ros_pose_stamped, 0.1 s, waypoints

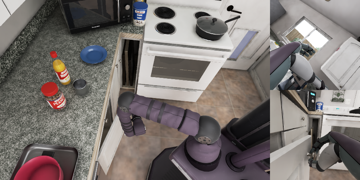R 79 -678 534, 2 -71 -70, -78 -45 44, 19, tips 16 25 139, 24 56 140, 6 62 140, -9 34 63, -22 33 57. L 536 54 1344, 22 -97 10, -92 -24 -30, 114, tips 15 24 137, 21 -109 141, 4 -109 141, -13 -110 136, -28 -111 118. Camera 484 -218 1632, -42 -41 -81, -76 65 6
right_pose: {position: {x: 0.0788, y: -0.6781, z: 0.5343}, orientation: {x: 0.834, y: -0.394, z: 0.173, w: 0.346}}
right_gripper: {position: 0.0192}
right_thumb: {thumb_x: 0.0158, thumb_y: 0.0248, thumb_z: 0.1392}
right_index: {index_x: 0.0236, index_y: 0.0557, index_z: 0.1403}
right_middle: {middle_x: 0.0059, middle_y: 0.0624, middle_z: 0.1399}
right_ring: {ring_x: -0.0089, ring_y: 0.0335, ring_z: 0.0627}
right_little: {little_x: -0.0223, little_y: 0.0329, little_z: 0.0567}
left_pose: {position: {x: 0.5360, y: 0.0542, z: 1.3435}, orientation: {x: 0.456, y: -0.494, z: 0.643, w: 0.368}}
left_gripper: {position: 0.1142}
left_thumb: {thumb_x: 0.0150, thumb_y: 0.0244, thumb_z: 0.1374}
left_index: {index_x: 0.0211, index_y: -0.1093, index_z: 0.1406}
left_middle: {middle_x: 0.0040, middle_y: -0.1093, middle_z: 0.1405}
left_ring: {ring_x: -0.0126, ring_y: -0.1100, ring_z: 0.1359}
left_little: {little_x: -0.0280, little_y: -0.1111, little_z: 0.1181}

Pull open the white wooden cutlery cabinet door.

right_pose: {position: {x: 0.0436, y: -0.5902, z: 0.5355}, orientation: {x: 0.788, y: -0.480, z: 0.123, w: 0.365}}
right_gripper: {position: 0.0030}
right_thumb: {thumb_x: 0.0168, thumb_y: 0.0468, thumb_z: 0.1332}
right_index: {index_x: 0.0216, index_y: 0.0447, index_z: 0.1363}
right_middle: {middle_x: 0.0059, middle_y: 0.0514, middle_z: 0.1358}
right_ring: {ring_x: -0.0089, ring_y: 0.0344, ring_z: 0.0607}
right_little: {little_x: -0.0224, little_y: 0.0342, little_z: 0.0526}
left_pose: {position: {x: 0.5361, y: 0.0549, z: 1.3434}, orientation: {x: 0.455, y: -0.494, z: 0.643, w: 0.368}}
